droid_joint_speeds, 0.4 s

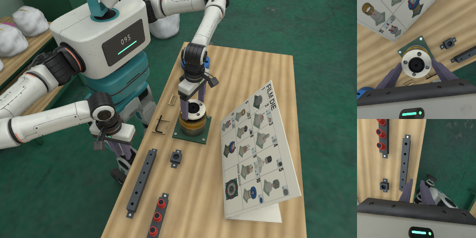R joints 114 70 -109 131 -82 88 -52, 337 -280 127, 0 0 -100, -93 -36 -1, 26. L joints 108 17 -103 97 -74 81 -106, 429 31 139, 0 1 -100, -4 -100 -1, 100. Torso joints 386. Base. Camera 734 -472 824, -37 49 -79, 82 58 -3

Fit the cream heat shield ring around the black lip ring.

[0.00, 0.00, 0.00, 0.00, 0.00, 0.00, 0.00, 0.80, -0.02, 0.00, -0.02, 0.00, -0.02, -0.02, -0.01, 0.25, 0.000, 0.000, 0.000, 0.000]
